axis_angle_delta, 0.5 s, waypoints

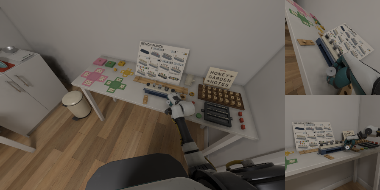R 520 -293 842, 33 -6 -94, 94 14 32, 11, tips 16 27 124, 15 61 126, 7 44 63, -10 43 56, -22 42 51. Base. Camera 69 -17 1517, 63 -11 -77, -17 -99 0

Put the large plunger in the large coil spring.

position: 0.1 -0.2 0.2; rotation: 0.77 0.07 -0.63 25.7; gripper: 0.0; thumb: 0.1 2.0 -0.6; index: 0.3 -2.0 -0.7; middle: 0.0 0.0 0.0; ring: 0.0 0.0 0.0; little: 0.1 -0.1 0.0
